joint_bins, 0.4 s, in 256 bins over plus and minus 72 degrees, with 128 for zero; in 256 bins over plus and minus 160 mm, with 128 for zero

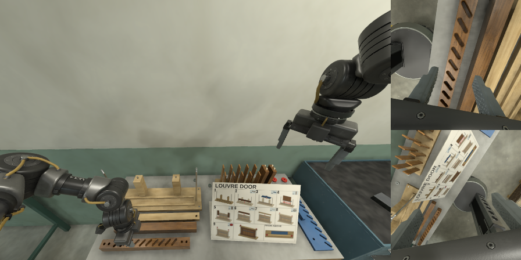R joints 155 48 -127 127 -79 41 -150, 378 -351 563, 0 0 -100, -78 -63 0, 110. L joints 82 31 -125 118 -58 -24 -102, 376 232 137, 0 0 -100, 100 -9 0, 56. Torso joints 941. Base. Camera 138 -10 835, 82 -9 -56, -11 -99 0

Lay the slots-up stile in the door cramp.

128 128 128 128 128 128 128 255 111 125 128 107 140 124 111 129 129 128 128 128
